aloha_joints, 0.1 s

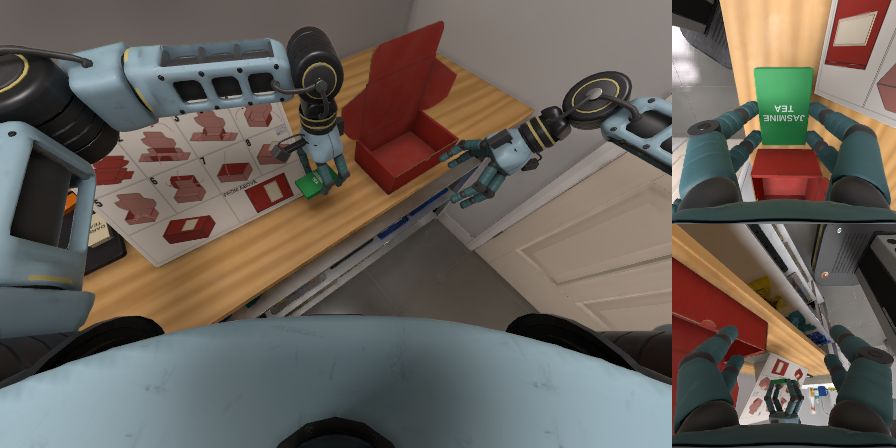R joints 91 80 -96 106 -58 72 19, 428 -263 962, 0 57 -82, -100 0 0, 96, tips 19 -56 131, 19 56 131, -19 56 131, -19 -56 131. L joints 97 22 -94 99 -83 88 111, 433 31 969, 0 -1 -100, 82 57 0, 48, tips 18 32 131, 19 -33 131, -19 -32 131, -19 32 131. Torso joints 678. Base. Head 0 63. Camera 112 7 1358, 46 -1 -89, -1 -100 1
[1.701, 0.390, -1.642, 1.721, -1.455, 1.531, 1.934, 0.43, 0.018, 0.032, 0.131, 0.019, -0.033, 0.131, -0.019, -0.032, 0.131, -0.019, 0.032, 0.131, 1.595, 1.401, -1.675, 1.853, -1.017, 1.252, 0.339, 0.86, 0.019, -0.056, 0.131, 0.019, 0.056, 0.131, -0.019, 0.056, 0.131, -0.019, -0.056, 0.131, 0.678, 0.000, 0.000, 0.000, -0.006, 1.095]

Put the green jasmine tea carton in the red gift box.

[1.699, 0.379, -1.644, 1.706, -1.455, 1.533, 1.930, 0.30, 0.018, 0.027, 0.131, 0.019, -0.024, 0.129, -0.019, -0.025, 0.130, -0.019, 0.025, 0.129, 1.592, 1.397, -1.677, 1.840, -1.012, 1.254, 0.328, 0.86, 0.019, -0.056, 0.131, 0.019, 0.056, 0.131, -0.019, 0.055, 0.131, -0.019, -0.056, 0.131, 0.678, 0.020, -0.035, 0.000, -0.005, 1.093]
